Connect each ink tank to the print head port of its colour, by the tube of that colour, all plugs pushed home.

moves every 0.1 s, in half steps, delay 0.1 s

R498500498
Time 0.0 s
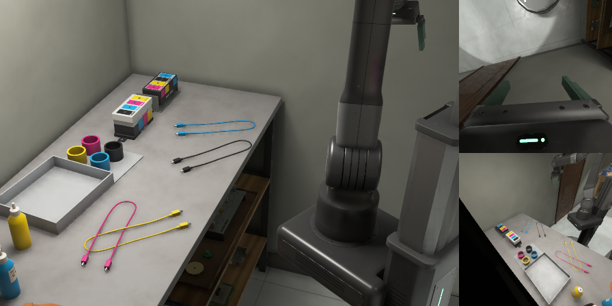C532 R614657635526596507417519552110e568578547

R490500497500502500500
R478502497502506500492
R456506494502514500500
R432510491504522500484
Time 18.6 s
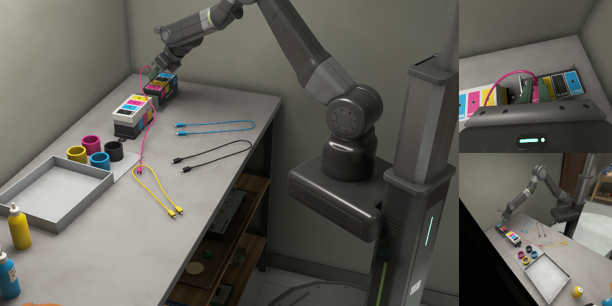C532 R432718717442576531546500589011e513614644

R507506486498500500500
R507506488
R506508492
R504512496
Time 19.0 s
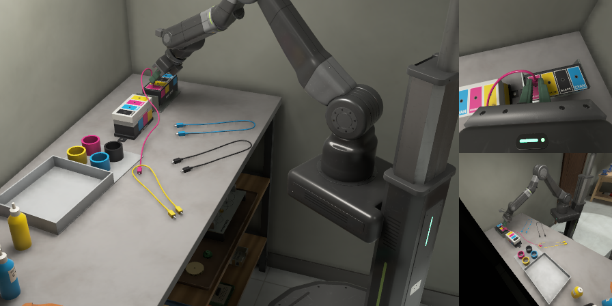C532 R433719715442576530546500589011e513614643

R502516498500500502500
R502520498
R502530498
R502538498498500496500
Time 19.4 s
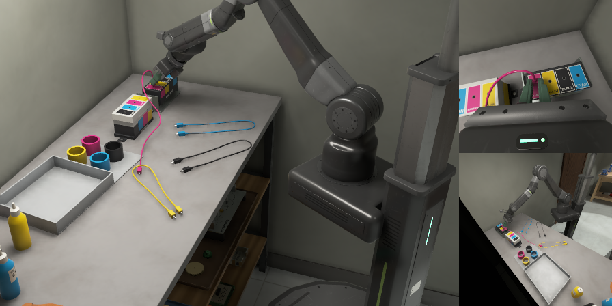C532 R433721715441574531546500589011e513615644

R500546498496500494500
R500554498494500492500
R500556498493500488500
R500548500491500486500
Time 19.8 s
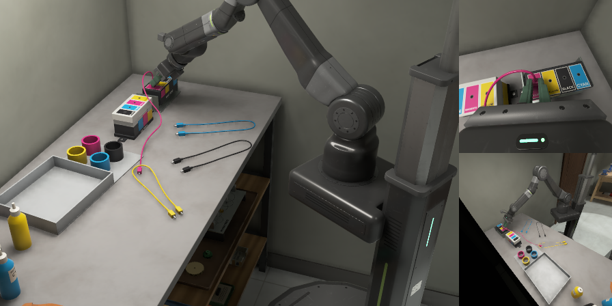C532 R433722714441574531547500588011e512616645

R500550500489500483500
R500546500489500483500
R500534500493500490500
R500518500496500498500
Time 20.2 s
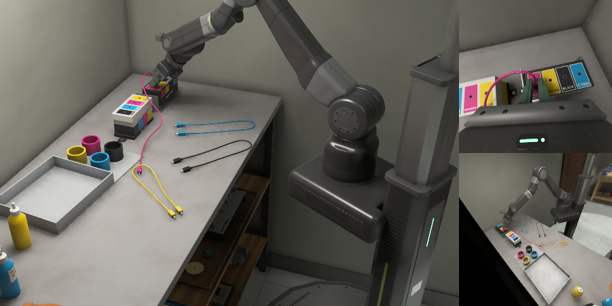C532 R433723714444577530547500588011e511616644

R500504498498500500500
R500494500500500502500
R500490500
hold
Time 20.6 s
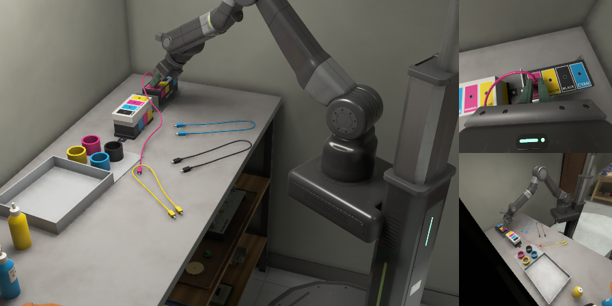C532 R433723714443577529547500589011e512615644

hold
R502496498500500500500
hold
hold
